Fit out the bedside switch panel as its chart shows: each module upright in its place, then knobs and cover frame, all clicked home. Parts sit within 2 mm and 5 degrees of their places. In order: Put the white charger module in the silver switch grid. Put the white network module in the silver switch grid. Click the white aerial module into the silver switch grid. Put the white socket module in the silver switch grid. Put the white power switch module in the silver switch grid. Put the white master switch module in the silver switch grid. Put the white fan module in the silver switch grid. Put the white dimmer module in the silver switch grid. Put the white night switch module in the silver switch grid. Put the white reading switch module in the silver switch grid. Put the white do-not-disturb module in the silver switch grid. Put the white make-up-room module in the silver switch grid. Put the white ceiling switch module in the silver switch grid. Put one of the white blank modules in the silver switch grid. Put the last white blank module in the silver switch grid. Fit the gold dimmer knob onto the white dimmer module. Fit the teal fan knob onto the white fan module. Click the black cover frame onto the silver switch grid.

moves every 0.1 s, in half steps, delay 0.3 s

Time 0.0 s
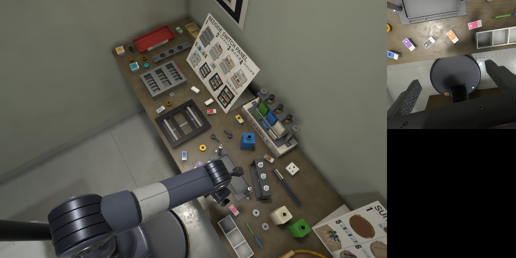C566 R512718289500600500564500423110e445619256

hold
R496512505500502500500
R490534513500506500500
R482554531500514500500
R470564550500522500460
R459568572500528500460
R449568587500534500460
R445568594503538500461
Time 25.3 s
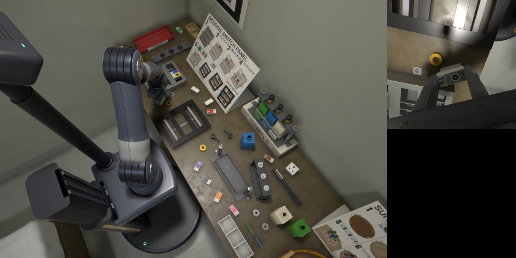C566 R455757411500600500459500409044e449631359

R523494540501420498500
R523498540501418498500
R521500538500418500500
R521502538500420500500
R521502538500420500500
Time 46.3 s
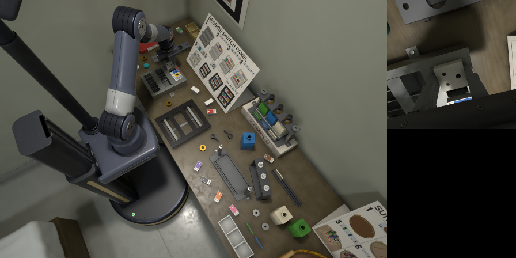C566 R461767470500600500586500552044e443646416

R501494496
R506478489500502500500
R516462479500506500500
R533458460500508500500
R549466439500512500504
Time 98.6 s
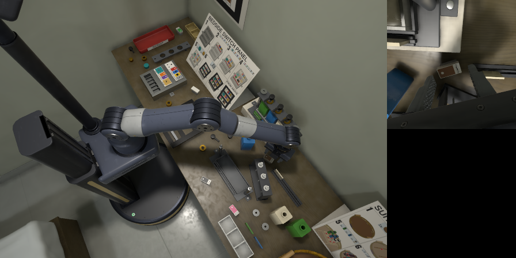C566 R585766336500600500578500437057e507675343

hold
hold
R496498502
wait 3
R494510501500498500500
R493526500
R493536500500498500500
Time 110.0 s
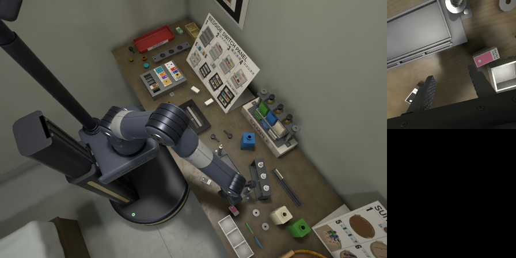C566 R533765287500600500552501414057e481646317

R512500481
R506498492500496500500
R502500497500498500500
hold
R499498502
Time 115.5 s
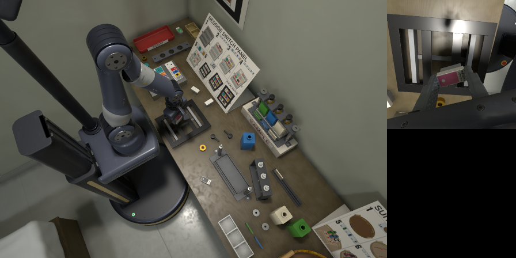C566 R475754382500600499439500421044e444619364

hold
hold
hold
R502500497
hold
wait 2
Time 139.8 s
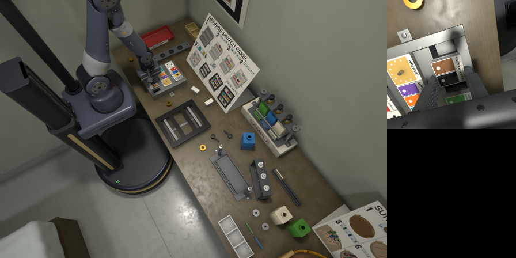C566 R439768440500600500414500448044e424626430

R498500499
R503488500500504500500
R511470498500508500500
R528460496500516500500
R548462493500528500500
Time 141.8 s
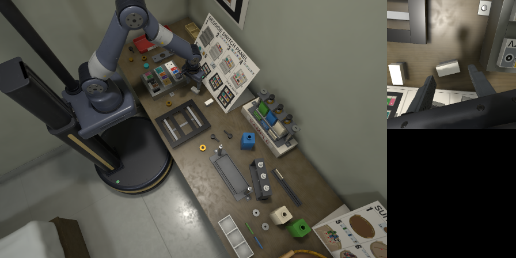C566 R495765434499600500421499561057e446637421

R500500500500502500500
hold
hold
hold
hold
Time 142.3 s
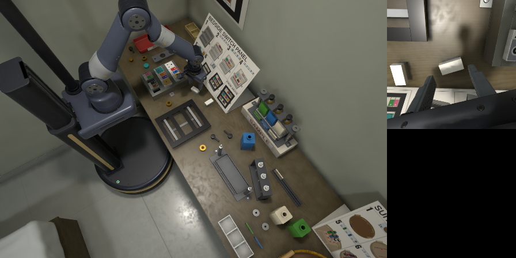C566 R497766434500600500423500564057e448639422

R498498499
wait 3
R497512498500498500500
R495528496500496500500
R495536496
R497536498501498498500
R497526498
R498514499500498500460
R498506499500500500460
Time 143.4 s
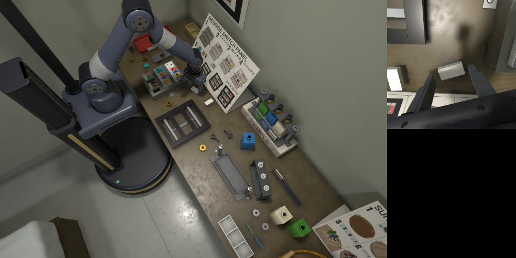C566 R496772434500600500422500563057e451643422

R498504499500500500460
R498502499500500500460
R498502499500500500490
R498502499500500500490
R498502499500500500490
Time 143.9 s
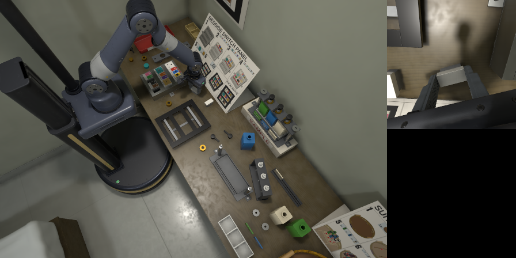C566 R496775434500600500422500562044e453644423

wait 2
R498478499
R497450500
R488416503500494500500
R475394504500486500500
R451408506500472500500
R427436510499458502500
R405464516499446502500
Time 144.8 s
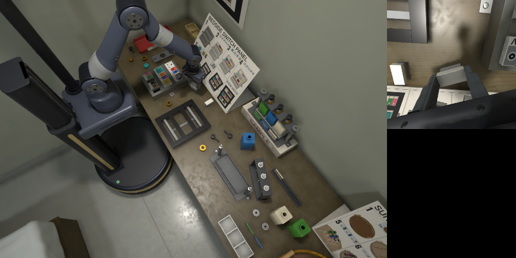C566 R494762434500600500420500560044e446638421

R391482518500438500500
R386498519502434501500
R384508521502432501500
R386516519500434503500
R388522519499436502500
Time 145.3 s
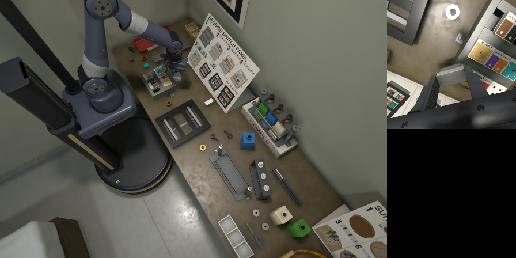C566 R471749438501600500402501517044e425624419

R401526515500442500500
R418524513502452501500
R446520509502468501500
R469516504502482501500
R486510502500492503500
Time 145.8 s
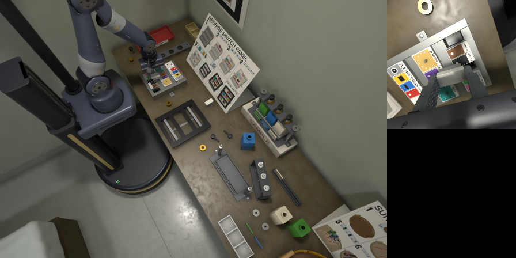C566 R442754444501600499408501460044e412620422

R494506501500496500500
R497502500
R498500499500500500500
hold
hold
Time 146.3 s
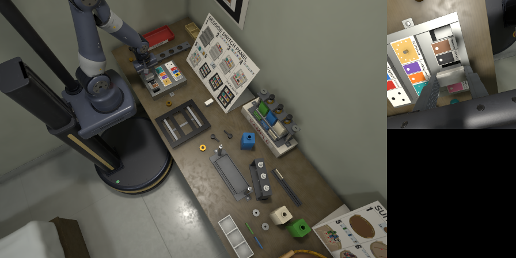C566 R436758445500600500415500448044e411620425

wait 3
R501500498
hold
hold
R500500500
hold
R500506500
R501518498
R501532498
R501538498
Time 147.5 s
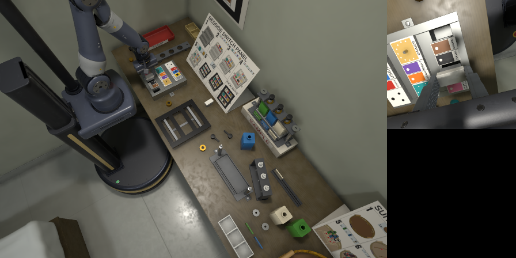C566 R436758445500600500415500448044e412620425

R498538499
R500536500
R500526500
R500506500
R500500500
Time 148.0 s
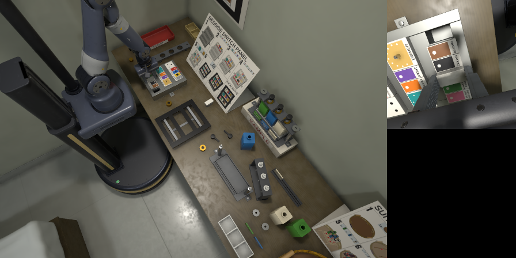C566 R436766445500600500415500448044e420625432

hold
hold
R500500500500500500510
R500500500500500500509
hold
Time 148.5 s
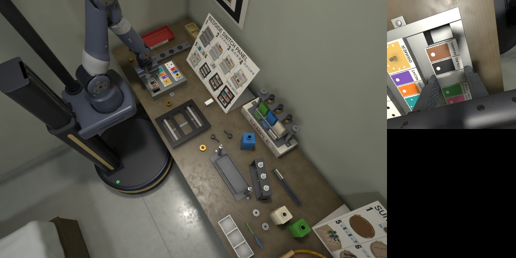C566 R436768445500600500415500448044e422626433

hold
R502496497
R509480494
R523462490
R544458481
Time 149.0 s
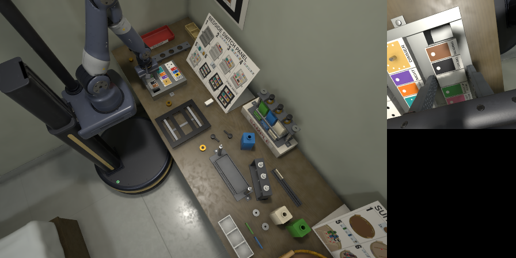C566 R436768445500600500415500448053e422626433

R565466474500498500504
R587478468
R600488463500498500500
R606496459500496500500
R608500459
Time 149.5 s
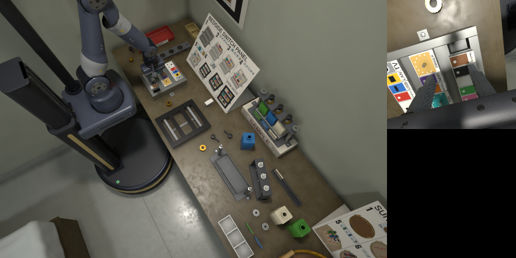C566 R448759440500600500415500447057e418622424

R608506459498498499500
R607512458498498499500
R604514458498496499500
R604514461
R604516461501498498500
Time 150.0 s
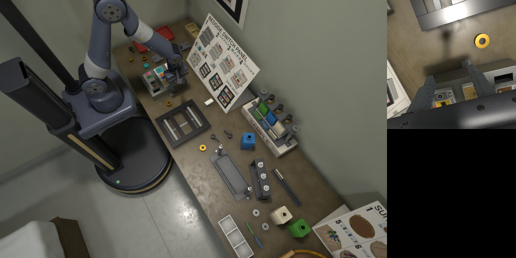C566 R477759429499600500416500446057e432627418

R604516461501498498500
R589514465498498499500
R573514473498498499500
R549512482
R526508489
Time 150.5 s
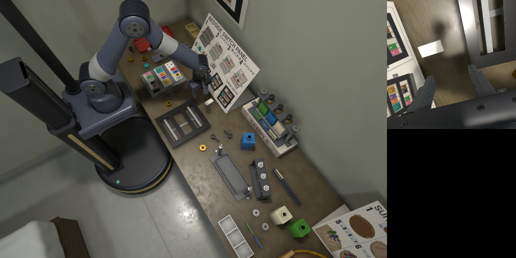C566 R505763418499600501417500444057e449639413

R512504494
R505500496
hold
R500500500500498500500
hold
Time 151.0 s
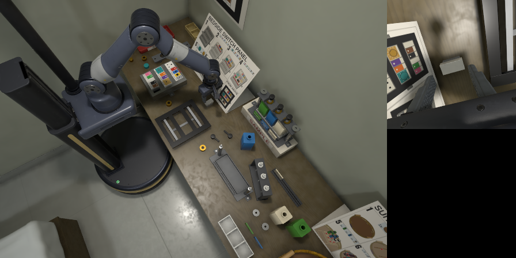C566 R515766414500600500418500443057e456646411

hold
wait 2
R496498499
hold
R497498500
hold
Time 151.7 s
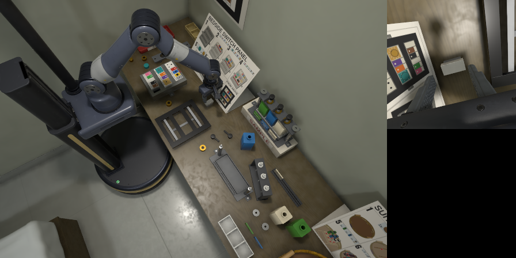C566 R515766415500600500418500442057e457646411

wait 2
R498512496
R498526496
R498536496
R497536498
R497526498
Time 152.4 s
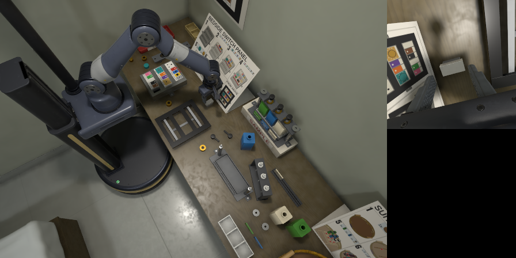C566 R515768414500600500418500442057e457646411

R498514499500500500460
R498506499501502498460
R498502499501500498460
R498500499500500500460
R500500500500500500490
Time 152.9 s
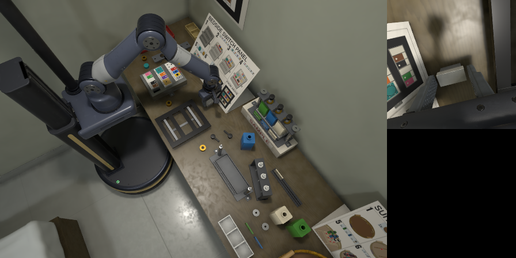C566 R515775414500600500418500442049e461651411

R499500502500500500490
R497500500500500500490
hold
R498500499
hold
hold
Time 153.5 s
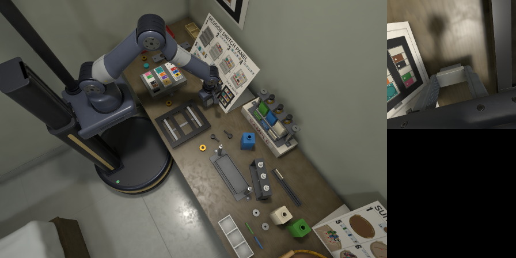C566 R515775414500600500418500443044e461651410

R498476499
R497450500
R489426502
R474416505
R453426510500502500500
R432446514
R410464520500502500500
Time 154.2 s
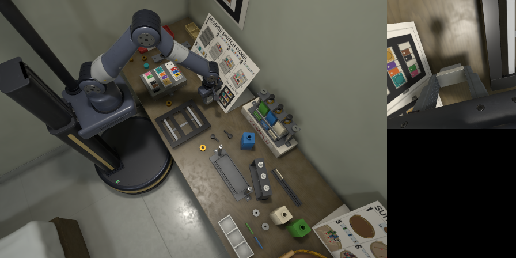C566 R514766414500600500418500443044e456645410

R394476525500504500500
R386488525
R386498525499502502500
R389506524500504503500
R392508524502504501500
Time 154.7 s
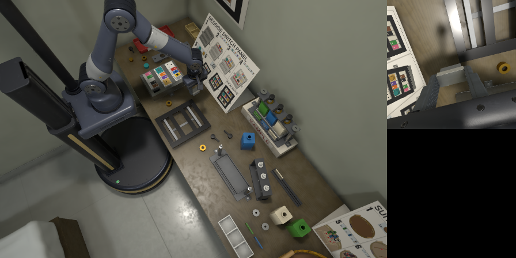C566 R491752420501600500417501445044e434628412

R390512523
R392514524500502500500
R406516522
R425514516502502501500
R450512510
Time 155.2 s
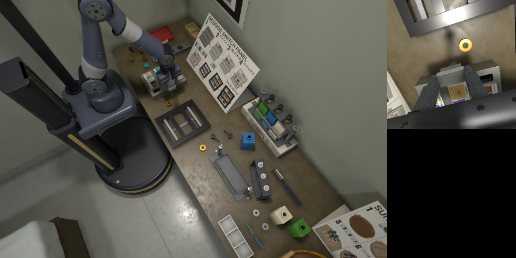C566 R464754426501600500416501447044e421622415

R471510506502502501500
R486506502
R492502501
hold
hold
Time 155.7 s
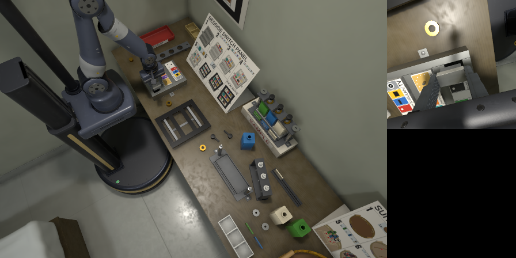C566 R446757430501600500414501448044e416620417

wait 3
R503500500
hold
R501500498
hold
hold
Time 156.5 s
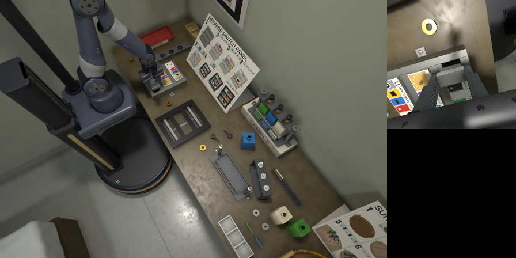C566 R445758430500600501414501448044e416620418

R498512499
R500526497
R501536498
R500540500
R498540499
R501536498
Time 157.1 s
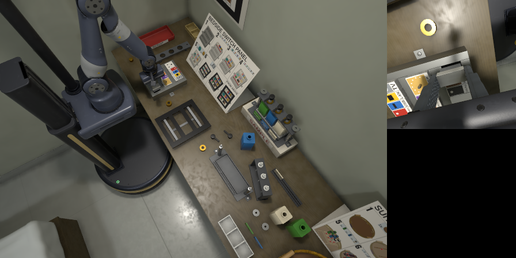C566 R445762430500600501414500448044e419622419

R501516498
R501500498
hold
hold
R501500498498502499510
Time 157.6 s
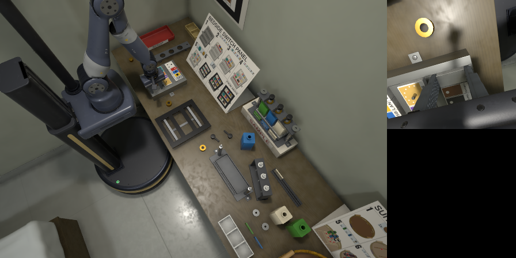C566 R445768430500600501414500448044e428626423

R501500498498502499509
R500500500500500500500
hold
R498494499
R492478507
R486460519
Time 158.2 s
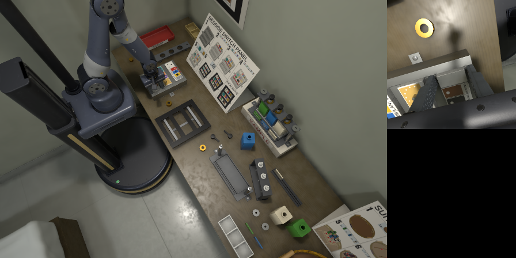C566 R445768430500600500414500449053e428626423

R470458540
R456468559500500500485
R443482575
R435492589
R429500597
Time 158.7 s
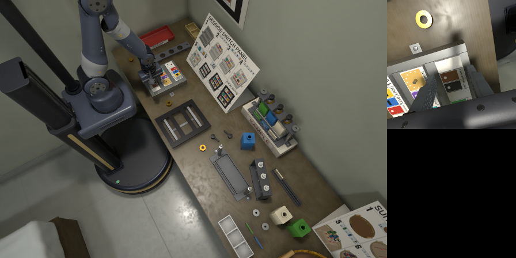C566 R440760437501600500414501449053e415621423

R429508594
R432514594
R431518595
R429520597
R429520594500500503500
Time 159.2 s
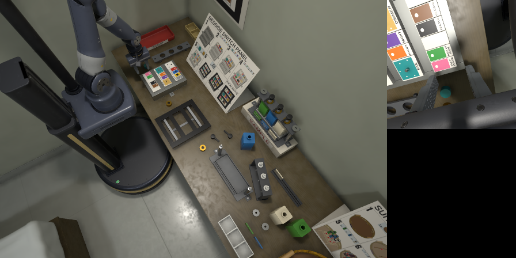C566 R422760461501600499414501449040e405622437

R436520585
R450520570
R467518548
R481512526
R492506511
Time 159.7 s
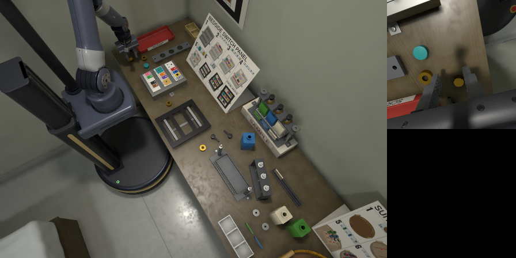C566 R405765486501600499414500449038e397629453

R496504505
hold
hold
hold
R500516500
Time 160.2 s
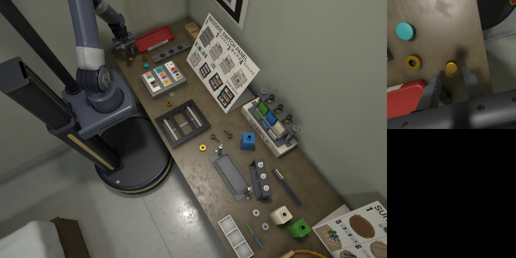C566 R401768491500600499414500449038e396631457

R502532501
R502542501
R500542500
R501534498502500501500
R501518498502500501462
R500508497
